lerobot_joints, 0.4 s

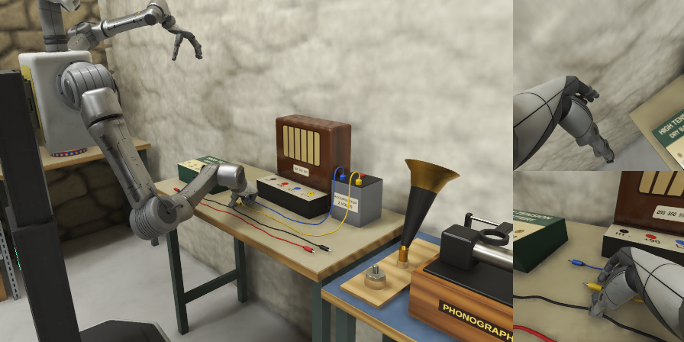R joints 7 29 -29 108 31 -51 40, 559 -153 4, -4 50 -87, 100 10 0, 13, tips 16 30 122, 18 72 123, 7 47 80, -11 43 71. L joints 90 86 -65 112 84 -76 50, 644 361 528, 0 0 -100, -100 0 0, 104, tips 9 10 133, 25 -112 135, 7 -113 135, -11 -113 131. Torso joints 810. Base. Camera -184 -1406 610, 52 79 -31, 82 -56 -5
{"right_j1.pos": 6.6, "right_j2.pos": 28.7, "right_j3.pos": -29.0, "right_j4.pos": 107.6, "right_j5.pos": 31.2, "right_j6.pos": -51.3, "right_j7.pos": 39.6, "right_grip.pos": 13, "right_thumb_x.pos": 16.3, "right_thumb_y.pos": 30.1, "right_thumb_z.pos": 121.9, "right_index_x.pos": 17.9, "right_index_y.pos": 71.7, "right_index_z.pos": 123.5, "right_middle_x.pos": 6.6, "right_middle_y.pos": 47.0, "right_middle_z.pos": 80.5, "right_ring_x.pos": -10.7, "right_ring_y.pos": 43.3, "right_ring_z.pos": 71.2, "left_j1.pos": 89.7, "left_j2.pos": 85.7, "left_j3.pos": -64.7, "left_j4.pos": 112.2, "left_j5.pos": 83.9, "left_j6.pos": -76.0, "left_j7.pos": 50.3, "left_grip.pos": 100, "left_thumb_x.pos": 8.8, "left_thumb_y.pos": 9.9, "left_thumb_z.pos": 133.1, "left_index_x.pos": 24.9, "left_index_y.pos": -112.5, "left_index_z.pos": 134.8, "left_middle_x.pos": 6.5, "left_middle_y.pos": -112.6, "left_middle_z.pos": 135.3, "left_ring_x.pos": -11.4, "left_ring_y.pos": -113.3, "left_ring_z.pos": 131.3, "t1.pos": 809.7, "forward.pos": 0.0, "left.pos": 0.0, "turn_left.pos": 0.0}

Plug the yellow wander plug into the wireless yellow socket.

{"right_j1.pos": 6.7, "right_j2.pos": 28.3, "right_j3.pos": -29.2, "right_j4.pos": 107.0, "right_j5.pos": 31.0, "right_j6.pos": -51.0, "right_j7.pos": 39.4, "right_grip.pos": 9, "right_thumb_x.pos": 16.4, "right_thumb_y.pos": 33.2, "right_thumb_z.pos": 122.5, "right_index_x.pos": 18.0, "right_index_y.pos": 68.0, "right_index_z.pos": 124.2, "right_middle_x.pos": 6.5, "right_middle_y.pos": 46.7, "right_middle_z.pos": 80.4, "right_ring_x.pos": -10.6, "right_ring_y.pos": 43.3, "right_ring_z.pos": 71.1, "left_j1.pos": 89.7, "left_j2.pos": 85.5, "left_j3.pos": -64.8, "left_j4.pos": 112.0, "left_j5.pos": 83.9, "left_j6.pos": -76.0, "left_j7.pos": 50.2, "left_grip.pos": 100, "left_thumb_x.pos": 8.8, "left_thumb_y.pos": 9.9, "left_thumb_z.pos": 133.1, "left_index_x.pos": 24.9, "left_index_y.pos": -112.5, "left_index_z.pos": 134.8, "left_middle_x.pos": 6.5, "left_middle_y.pos": -112.6, "left_middle_z.pos": 135.3, "left_ring_x.pos": -11.4, "left_ring_y.pos": -113.3, "left_ring_z.pos": 131.3, "t1.pos": 809.5, "forward.pos": -0.1, "left.pos": -0.1, "turn_left.pos": 0.0}
